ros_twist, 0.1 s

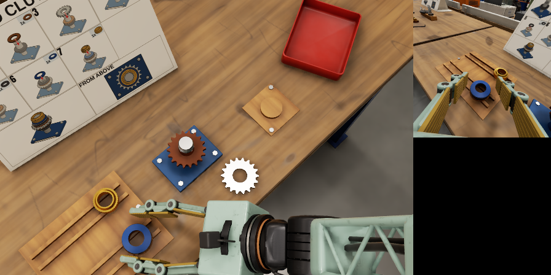R 920 234 68, 65 53 -54, 63 -77 0, 74. Camera 753 228 930, 25 -24 -94, -68 -74 1

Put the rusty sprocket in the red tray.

twist: {linear: {x: 0.036, y: -0.101, z: 0.156}, angular: {x: -0.03, y: 0.03, z: -0.01}}
gripper: {position: 0.085}
